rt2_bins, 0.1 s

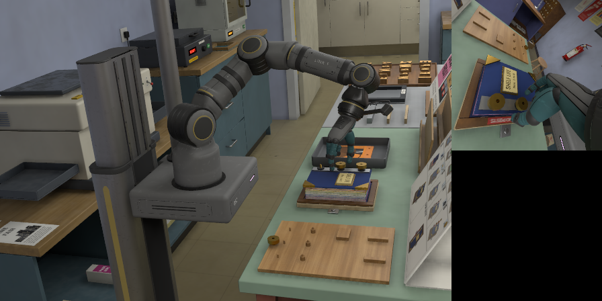R 449 -6 71, 0 0 -100, -59 -81 0, 31, tips 12 10 104, 13 69 106, 6 37 62. Base. Camera 635 -1274 588, -34 88 -34, 94 32 -10

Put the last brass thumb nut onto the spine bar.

0 128 128 130 128 128 160 159 128 128 128 128 128 128 128 128 128 128 128 128
